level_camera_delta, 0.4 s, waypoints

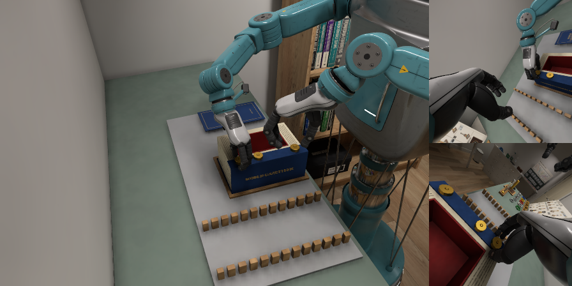R 34 622 684, 0 100 0, 37 0 -93, 36, tips 15 22 124, 24 71 126, 7 74 126. L 132 437 527, 0 100 0, 99 0 -16, 35, tips 16 -22 124, 24 -72 126, 7 -72 125. Base. Camera 748, -3 64 77, 100 5 0

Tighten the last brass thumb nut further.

R501500499500474500478t500511500i500487500m500486499 L500500500500500500501t500500500i500500500m500500500 B500500500
